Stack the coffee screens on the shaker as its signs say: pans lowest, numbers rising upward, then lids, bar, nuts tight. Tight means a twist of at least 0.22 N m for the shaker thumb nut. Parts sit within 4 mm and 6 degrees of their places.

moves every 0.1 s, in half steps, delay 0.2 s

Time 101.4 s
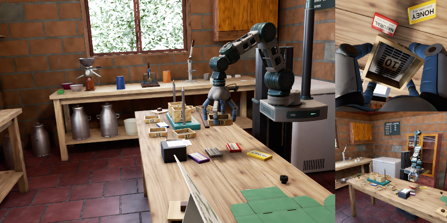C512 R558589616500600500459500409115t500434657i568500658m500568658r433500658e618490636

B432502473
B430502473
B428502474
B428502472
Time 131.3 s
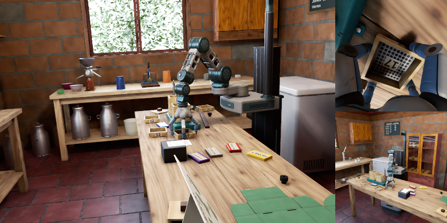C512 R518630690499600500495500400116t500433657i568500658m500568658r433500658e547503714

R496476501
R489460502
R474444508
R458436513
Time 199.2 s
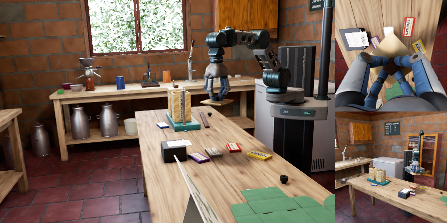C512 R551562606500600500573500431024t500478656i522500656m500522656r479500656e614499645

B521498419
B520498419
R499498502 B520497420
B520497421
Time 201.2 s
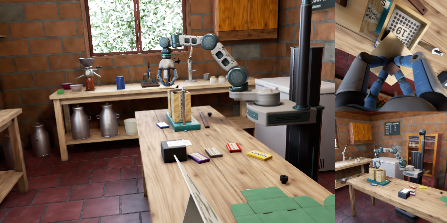C512 R497562745500600500483500402024t500478656i523500656m500522656r479500656e564499716

Ri469501481r532501479
Ri469501481r532501479
Ri469501481r532501479
R499500502i469501481r532501479
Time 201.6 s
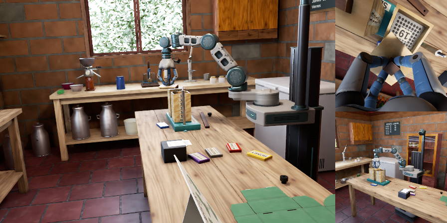C512 R497561747500600500481500402024t500478656i523500656m500522656r479500656e564499718

Ri469501481r532501479
Ri469501481r532501479
Ri469501481r532501479
Ri469501481r532501479
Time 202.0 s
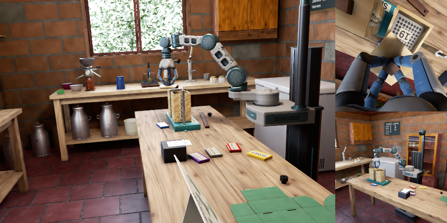C512 R498561748500600500480500402024t500478656i523500656m500522656r479500656e564499719

Ri469501481r532501479
Ri469501481r532501479
Ri469501481r532501479 B500500500
R506500500500498500500i469501481r532501479
R515500501500494500500i469501481r532501479
R528500499500486500500i469501481r532501479
R540500499500480500500i469501481r532501479
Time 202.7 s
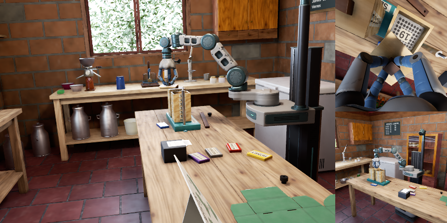C512 R498562748500600500481500402024t500478656i523500656m500522656r479500656e564499719

R553500499500474500500i469501481r532501479
R561502500500470500500i469501481r532501479
R561512500500470500500i469501481r532501479
R555522500500474500500i469502481r532501479
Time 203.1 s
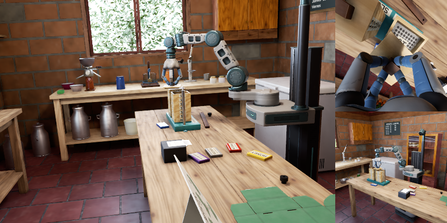C512 R506562748499600500494500400024t500478656i523500656m500522656r479500656e572494717

R535528502501482498500i469502481r532501479
R516526501i469502481r532501479
R504518499i469502481r532502479
R500508500500500500500i469502481r532502479
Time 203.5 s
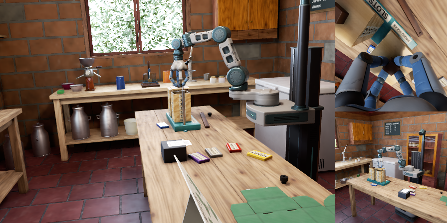C512 R517566748499600500512500401024t500478656i523500656m500522656r479500656e581489716

R500500500i469502481r532502479
Ri469502481r532502479
Ri469502481r532502479
R501502498i469502481r532502479
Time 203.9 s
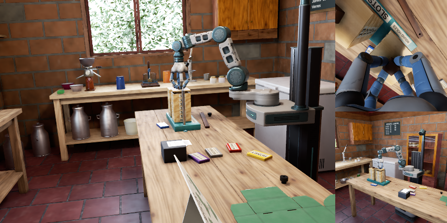C512 R517568748500600500514500401024t500478656i523500656m500522656r479500656e581489716

R499508497i469502481r532502479
R497514497i469502481r532502479
R498516499i469502481r532502479
R500514500i469502481r532502479
R500512500i469502481r532502479
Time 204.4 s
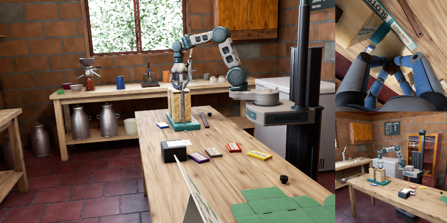C512 R517570748500600500513500401024t500478656i523500656m500522656r479500656e580489716

R500510500i469502481r532502479
Ri469502481r532502479
Ri469502481r532502479
Ri469502481r532502479
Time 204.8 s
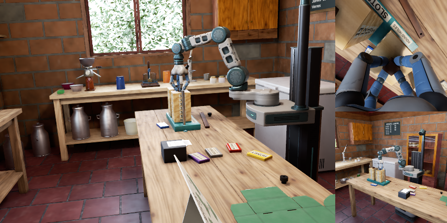C512 R517572748500600500513500401024t500478656i522500656m500522656r479500656e580490716

Ri469502481r532502479
Rt500516492i473502485m500473484r528501483
Rt500507497i488501495m500488495r513501494
R500500500t500499500i501500500m500501500r499500500
Rt500497500i503500500m500503500r497500500
Rt500496500i504500500m500504500r496500500
R500496500t500485500i515500500m500515500r484500500
R502486501t500482501i518500501m500518501r481500501
R507472504500504500500t500486501i514500501r485500501
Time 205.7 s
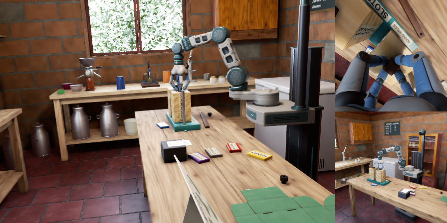C512 R517572748500600500513500401031t500475656i526500656m500525656r476500657e580490716

R516460514500510500500t500494501m500507501
R533464528500518500500i502500500
R553478543500528500500m500501500
R567500552498534499500
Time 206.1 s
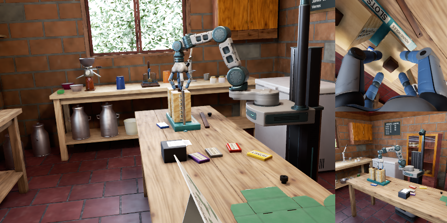C512 R518567749500600500510500401064t500458657i542500657m500541657r459500658e582489716

R571518552498536499500
R572536550500536500500
R573548546501536498500
R570562543501536498500
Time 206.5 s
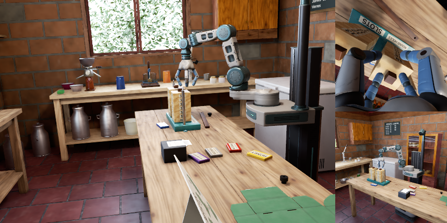C512 R531566758499600500488499401065t500458658i542500657m500542657r458500658e589487718

R564572541500536500500
R555584536500536500500
R548590533500534500500
R538594532501530498500
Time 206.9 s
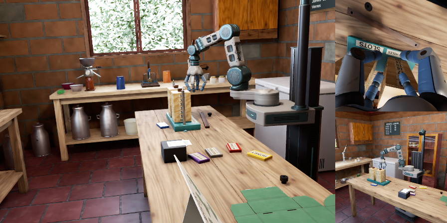C512 R546579767500600500463499407065t500458658i542500657m500542657r458500658e594486721

R532596530503528499500
R528598529502528501500
R524598527502526501500
R518590523500522500500
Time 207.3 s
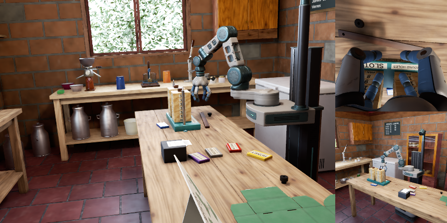C512 R554598774500600499442500418065t500458658i542500657m500542657r458500658e591489730

R513576517502516501500
R507556511502510501500
R504540506
R501522503
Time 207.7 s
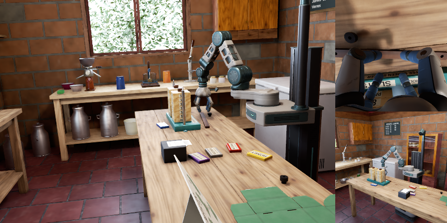C512 R558617778500600499430500429065t500458658i542500657m500542657r458500658e585496742

R500508500
hold
hold
hold
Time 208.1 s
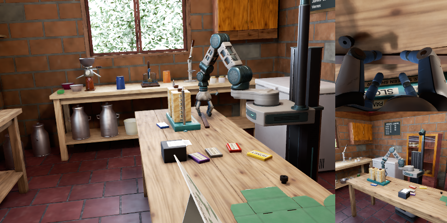C512 R559623779500600500429500430065t500458658i542500657m500542657r458500658e583498745

R500530500
R500558500
R500556500
R500530500
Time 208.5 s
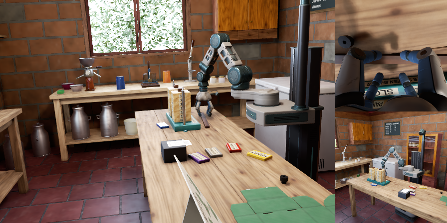C512 R559624779500600500429500430065t500458658i542500657m500542657r458500658e583500746

R501510498
hold
hold
Rt500506500i495500500m500494500r506500500
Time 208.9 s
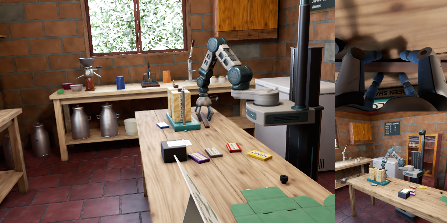C512 R559632779500600500429500430065t500458658i542500657m500542657r458500658e580504750

Rt500512500i488500500m500488500r512500500
Rt500513500r512500500
Rt500502500i496500500m500496500r502500500
Rt500511495i484500494m500484494r517500493
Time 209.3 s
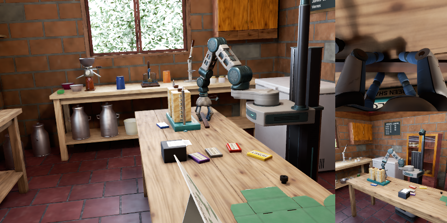C512 R559632779500600500429500430051t500466658i535500657m500535657r465500658e580504750

Rt500521489i470500484m500469484r532500483
Rt500527486i462500478m500461477r540500476
Rt500526486i463500477m500462476r539500476
Rt500525487i463500478m500462477r539500476
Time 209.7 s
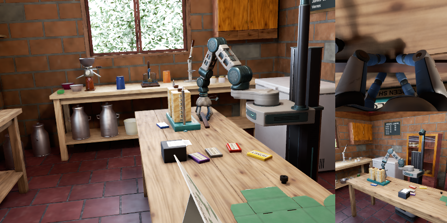C512 R559633779500600500429500430040t500471656i529500656m500530656r471500656e580504750

hold
R500500500
hold
R500498500
R500494500
R500492500
R500488500
R498476499
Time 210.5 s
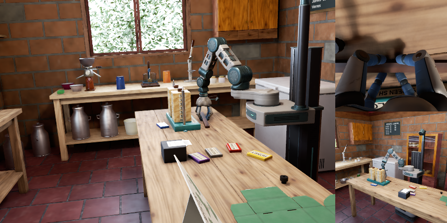C512 R559632779500600500429500430039t500471655i529500656m500529656r471500656e580504750

R496458499
R492438497
R489422496
R481408494500498500500
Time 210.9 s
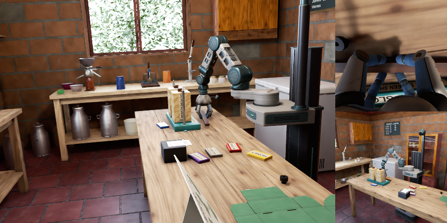C512 R559627779500600500429500430039t500471655i529500656m500529656r471500656e581501748

R475400492500496500500
R471396492498496499500
R469396492498496499500
R465396490498496499500
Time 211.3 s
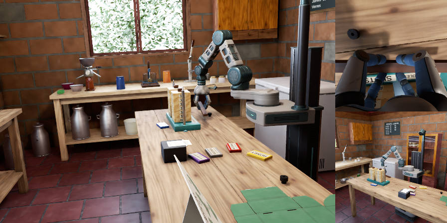C512 R555609778500600501430500429039t500471655i529500656m500529656r471500656e587493737

R462396489500494500500
R455400489
R449404487500496500500
R440410484498494499500
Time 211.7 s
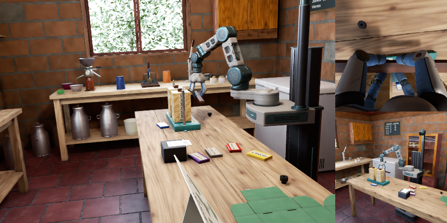C512 R548587776500600500432500427039t500471655i529500656m500529656r471500656e591489728

R432416483498494499500t500524488m499462476
R424426482500492500500
R416436480500492500500
R414450479500492500500
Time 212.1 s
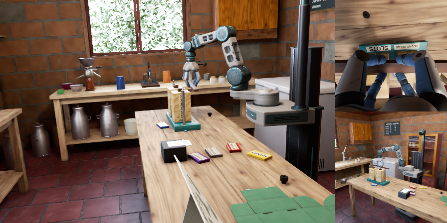C512 R536568773500600500435500424039t500471655i529500656m500529656r471500656e588489725

R422466482500494500500
R439486486
R463508491499496502500
R482516498
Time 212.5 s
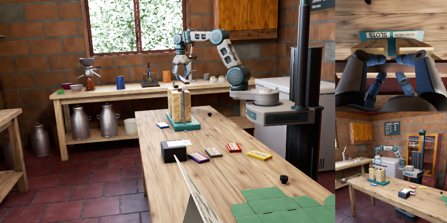C512 R520557769500600500439500421039t500471655i529500656m500529656r471500656e578493727

hold
R500502500500500500500
hold
hold
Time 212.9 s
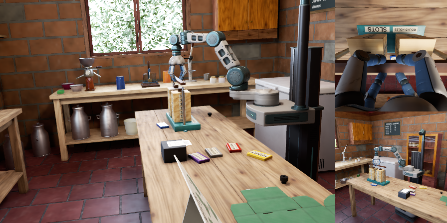C512 R514558768500600500440500420039t500471655i529500656m500529656r471500656e574495728

R500508500
R500514500
R500516500
R500514500
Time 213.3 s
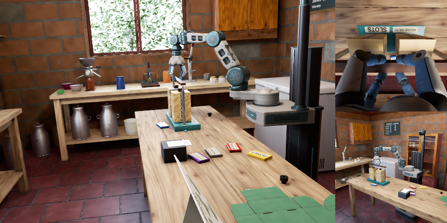C512 R514559768500600500440500420039t500471655i529500656m500529656r471500656e574495728

R500512500
R500510500
R500506500
hold
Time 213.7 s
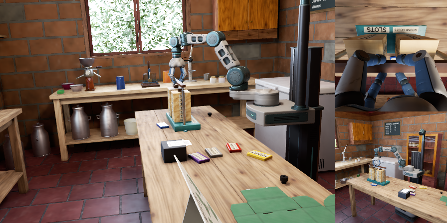C512 R514562768500600500440500420039t500471655i529500656m500529656r471500656e574495728

hold
R500512500t500524489i463499478m499461476r539499476
R500524500
R500524500
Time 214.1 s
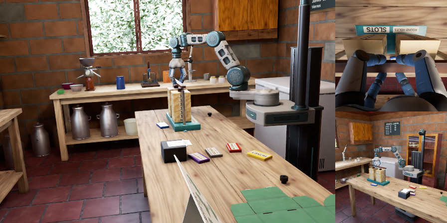C512 R514563768500600500440500420039t500471655i529500656m500529656r471500656e574495728

R500514500
Ri463499477m499461475r539499475
Ri463499477m499461475r539499475
Ri463499478m499461476r539499476
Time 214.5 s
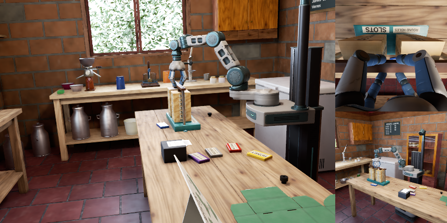C512 R514567768500600500440500420039t500471656i529500656m500529656r471500656e574495728

Ri463499478m499462476r539499476
Ri463499478m499461476r539499476
Rt500513495i480499491m499479490r521499490
Rt500499500i500500499m500499500r500500499
Rt500498500i502500500m500502500r498500500
R500500500t500496500i504500500m500504500r496500500
R501496498t500491500i509500500m500509500r491500500
R501488496t500489501i511500501m500511501r489500501
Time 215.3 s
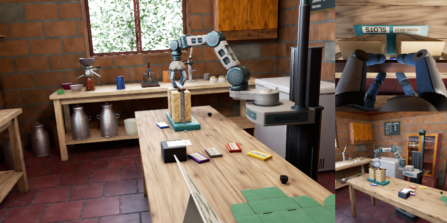C512 R514567768500600500440500420044t500469656i531500656m500531656r469500656e574495728

R505476485500496500500r490500501
R510468470500492500500t500497501i504500501r495500501
R519464445500486500500m500501501r499500501
R527468422500478500500
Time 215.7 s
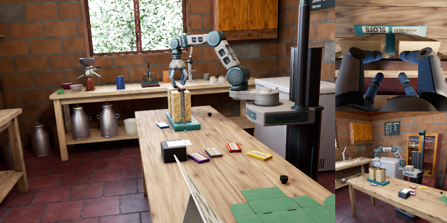C512 R515564766500600500441500419065t500458657i541500657m500541657r458500657e575495727

R534474406500472500500
R537482397500470500500e552472429
R539488393501470498500
R539494391501470498500
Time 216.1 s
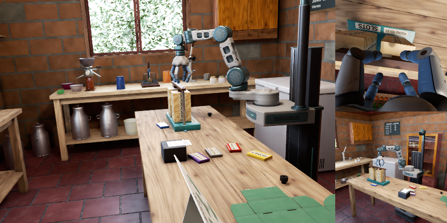C512 R521558750499600500455500410065t500458657i542500657m500542658r458500658e583489717

R541498392499468497500
R541502392498468499500
R539504391498468499500
R539508391499470497500
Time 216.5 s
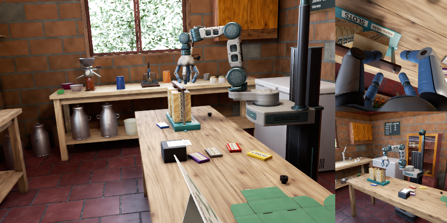C512 R528557727499600501477500403065t500458657i542500657m500542658r458500658e595485703

R541512392499470497500
R541516392499468497500
R541518393498468499500
R541522393498470499500
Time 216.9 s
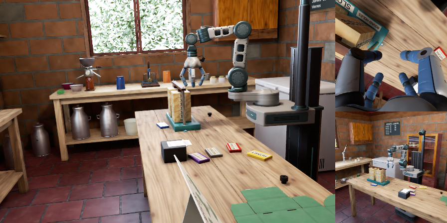C512 R536559704499600500499500400065t500458657i542500657m500542658r458500658e606485694

R542526396500470500500
R542526396500470500500
R542528396498470499500
R540528395499470497500
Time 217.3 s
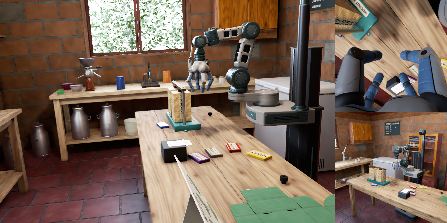C512 R545564682499600501521501402065t500458657i542500657m500542658r458500658e615486690

R542530396499468497500
R542532396498468499500
R543532398498470499500e494498475
R543532398498470499500
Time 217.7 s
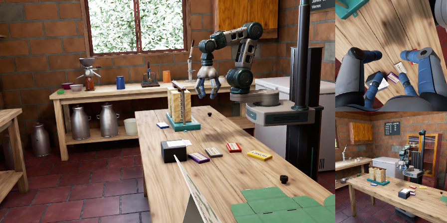C512 R553570660500600501542501409065t500458657i542500657m500542658r458500658e617487688

R542534396498470499500
R541534398500470500500
R543534398500470500500
R543534398497470501500
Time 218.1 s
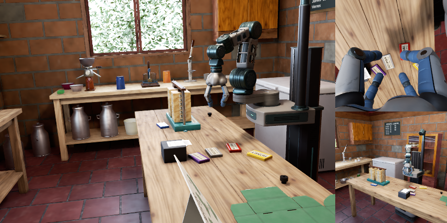C512 R561577638500600500561500421065t500458657i542500657m500542658r458500658e614486682

R543534398497470501500
R543534398498470499500
R541534398498470499500
R543536398498470499500
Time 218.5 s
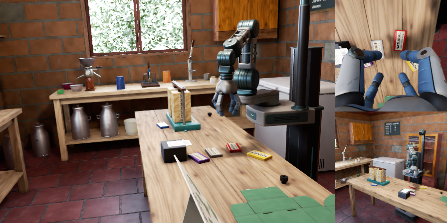C512 R570584617500600501577501436065t500458657i542500657m500542658r458500658e608485670

R542536400498470499500
R543536398498470499500
R541536398497470501500
R543536398497470501500
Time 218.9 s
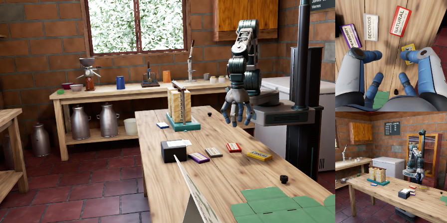C512 R579592595500600501589500454065t500458657i542500657m500542658r458500658e604485651

R543536398497470501500
R542536400500470500500
R542536400500472500500
R542536400498472499500
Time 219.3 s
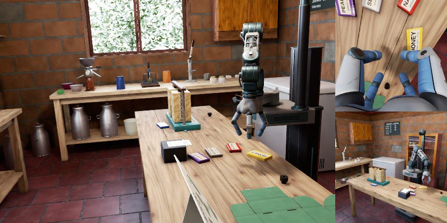C512 R587600574500600501597500474065t500458657i542500657m500542658r458500658e604490631

R542538400497470501500
R541538400497470501500
R541540400498470499500
R540540402498472499500
